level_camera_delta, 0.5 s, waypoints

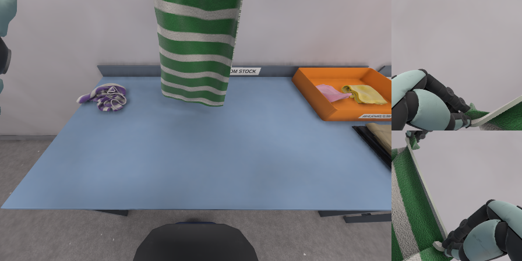R 102 -76 461, 0 64 77, -57 -63 52, 0, tips 11 34 104, 18 37 104, 3 43 106. L -107 -75 461, 0 64 77, 31 74 -60, 0, tips 11 -32 105, 19 -43 106, 4 -41 106. Base. Head 0 40. Camera 1278, 0 80 60, 100 0 0

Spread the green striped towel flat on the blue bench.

R497510575509505506500t507538476i495477485m501485491 L496515574508508511500t507461476i495529483m501514492 B500500500 E499500
